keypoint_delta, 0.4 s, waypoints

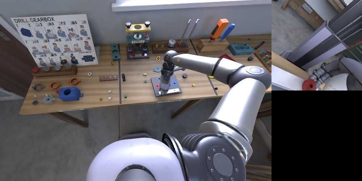R 167 572 287, 2 100 1, -24 2 -97, 16, tips 12 24 105, 20 54 105, 5 51 105, -9 36 47. Base. Head -6 63. Camera 614, 0 89 45, 100 0 0

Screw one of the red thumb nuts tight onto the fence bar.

R503499505512501464489500525t505514496i499493498m500495498r500500500 B500500500 E500499
